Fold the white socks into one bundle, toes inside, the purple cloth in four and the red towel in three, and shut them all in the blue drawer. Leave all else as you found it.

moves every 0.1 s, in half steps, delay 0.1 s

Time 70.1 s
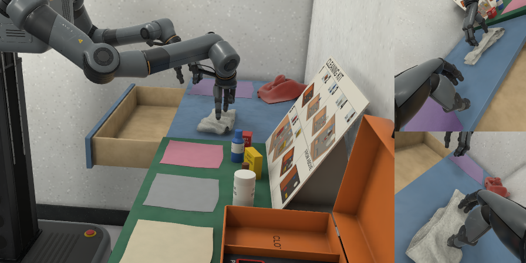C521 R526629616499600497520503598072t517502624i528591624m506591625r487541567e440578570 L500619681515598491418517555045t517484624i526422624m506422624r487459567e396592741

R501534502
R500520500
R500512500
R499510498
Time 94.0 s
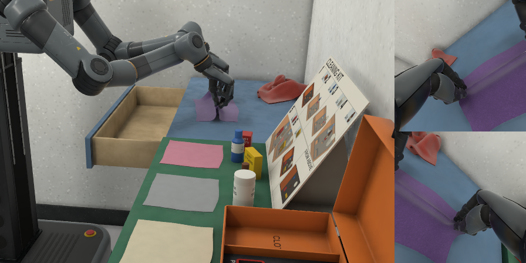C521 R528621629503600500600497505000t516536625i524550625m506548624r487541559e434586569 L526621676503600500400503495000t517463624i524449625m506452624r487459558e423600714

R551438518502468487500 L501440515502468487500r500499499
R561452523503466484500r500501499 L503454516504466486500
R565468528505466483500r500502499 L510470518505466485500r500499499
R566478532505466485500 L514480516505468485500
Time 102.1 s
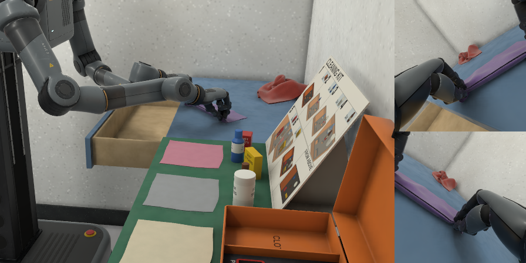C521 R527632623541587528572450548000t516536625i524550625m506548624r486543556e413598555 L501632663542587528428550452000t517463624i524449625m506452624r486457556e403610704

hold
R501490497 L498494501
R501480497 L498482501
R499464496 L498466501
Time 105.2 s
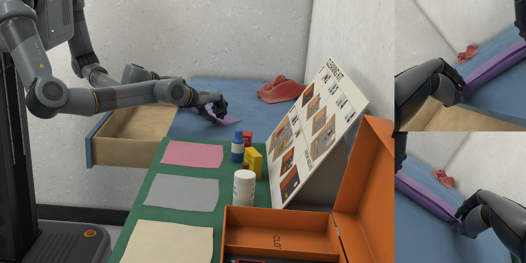C521 R522631615541587527572451549032t517523624i526571626m506572625r487541563e407597547 L495632655541587527428549451030t517475624i526429626m506428625r487459564e401611699

R497496499497500503500t500488499r500500503 L497498499497500503500t500514499r500500503
R495496498498500505500t500493500i500502500m500503500 L494496496498500505500t500511500i500497500
R492490494498500505500t500494500 L491492493498502507500t499510500m500499500
R485478488494502508500 L489480493494504508500
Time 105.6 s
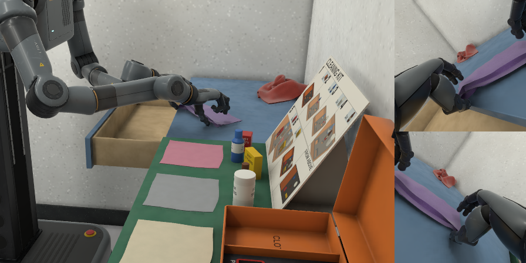C521 R521630614538589526574454550052t517511623i527580625m506580624r487541566e408596545 L494630654538589526426546451053t517489623i527419625m506420624r487459567e401611698

R480464486493506511500t500501500 L490466495491506512500t500499500
R481456490492512513500t500503500e500492489 L499456504492514513500t500496501e505498513
R485456493492518513500 L512456515492522513500
R487466498496524512500 L522466522493530511500t500497500
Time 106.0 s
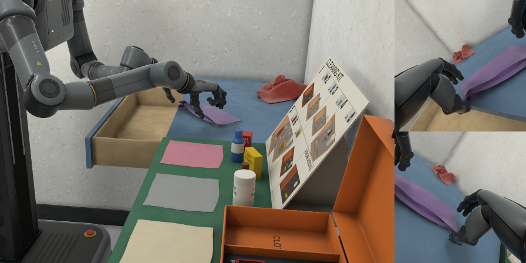C521 R517621611532593518582464545051t517512623i527580625m506580625r487541566e407595543 L494622655531593517417536456052t517488624i527419625m506420625r487459567e401611701

R485480505500526511500 L529480522494534506500
R482490509501526508500 L531488521493534505500t500499500
R481494511500524506500 L530492519493536505500
R481496511500524506500 L531494517495536504500
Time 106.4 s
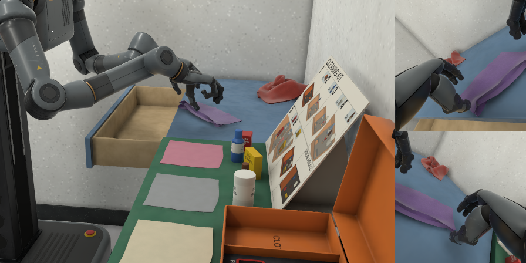C521 R513618612528595512591470528050t517513623i527580625m506580625r487541566e405600550 L500619659529595504407530479050t517487624i527419625m506420625r487459567e401608711

R481496513502526506500 L533496516495536504500e514478552
R482496515502526506500 L533496516495536504500
R483498517502524506500 L532496514495536504500
R483496517502524506500 L531496510496536506500
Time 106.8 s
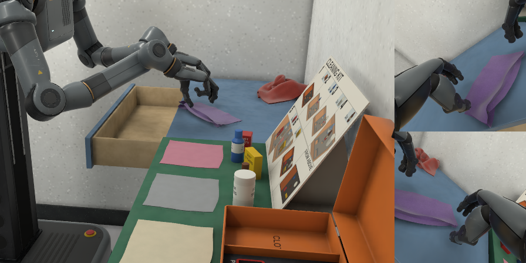C521 R508618615526596509596473509050t517513623i527580625m506580625r487541566e403604558 L507618662526596493404526504050t517487624i527419625m506420625r487459567e405603722

R483496519504526505500 L531496510496536506500
R484498520504526505500 L530496508496536506500
R483498523504524505500e504508535 L532494508496536506500
R483496523504526505500e512500523 L532496506498536505500
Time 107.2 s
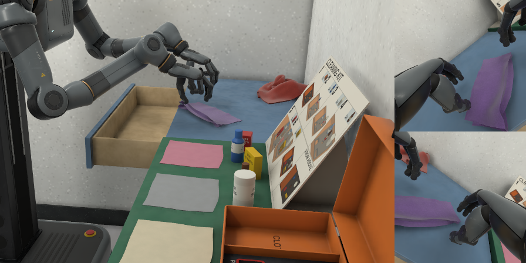C521 R505617620524597507597477489050t517513623i527580625m506580625r487541566e402607567 L514618663518597484407522530050t517487624i527419625m506420625r487459567e412596731

R485496524504526505500e520494514 L529496505498536507500
R487496524506526504500e525492512 L529496503498536507500
R488496525506526504500e526492514 L529496503496536508500
R488496527506524504500e529490515 L526496501499534509500
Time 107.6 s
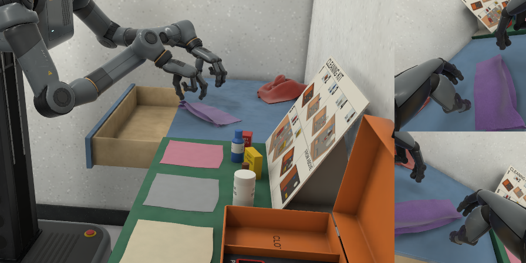C521 R501616625522597507593481469050t517513623i527580625m506580625r487541566e407605570 L520617663508597479418519555050t517487624i527419625m506420625r487459567e423586736

R488496527506524504500e529490517 L526496501499534509500
R491496529508526504500e531488521 L525496500498536507500
R492496530507526502500e529488524 L524496496500536506500
R492496530505526502500e520492533 L521496495501536508500
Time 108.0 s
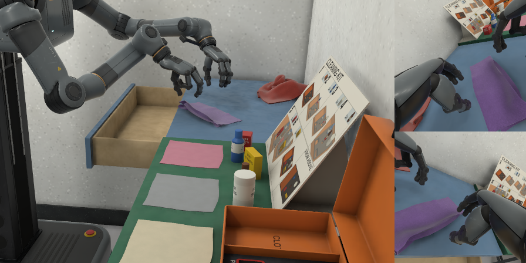C521 R499615632521597507585485450050t517513623i527580625m506580625r487541566e414603574 L525616663497598478435515574050t517487624i527419625m506420625r487459567e434578734

R494496530507526502500 L521494495501536508500
R495496529507524502500 L519494493501534508500
R495496527507522502500 L515496495502532506500
R497496520504516501500 L511496496501524504500
